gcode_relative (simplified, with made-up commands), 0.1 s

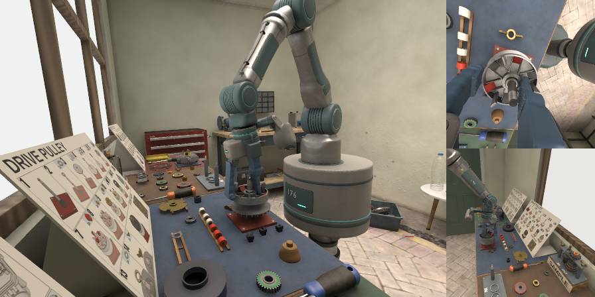R 460 133 89, -16 1 -99, -98 9 16, 66. Base. Camera 789 606 300, -44 -88 -16, -89 46 -5

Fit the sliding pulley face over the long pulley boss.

G91 G1 X-0.2 Y0.0 Z-1.0 A0.0 B0.0 C0.0 S76.0
